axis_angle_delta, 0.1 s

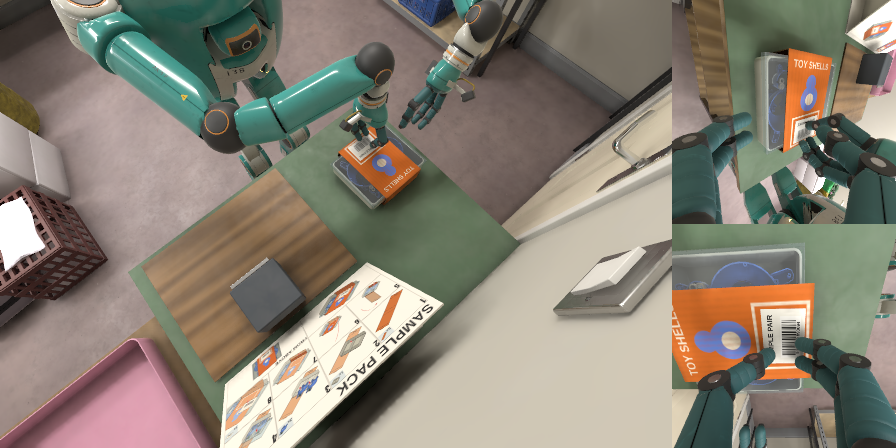R 493 103 74, 1 0 -100, -100 -3 -1, 21, tips 0 -18 145, 12 20 147, -12 20 146. L 543 201 105, 2 -64 -77, 1 -77 64, 70, tips 0 44 145, 12 -43 146, -12 -43 147. Base. Camera 800 -234 759, -26 18 -95, 65 76 -4

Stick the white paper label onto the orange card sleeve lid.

right position: 0.0 0.0 -0.7; rotation: 0.91 0.21 0.36 0.1; gripper: 1.8; thumb: 0.0 0.3 -0.1; index: 0.0 -0.1 0.0; middle: 0.0 -0.2 0.0
left position: 0.0 0.0 0.0; gripper: 7.1; thumb: 0.0 0.0 0.1; index: 0.0 0.0 0.0; middle: 0.0 0.0 0.0
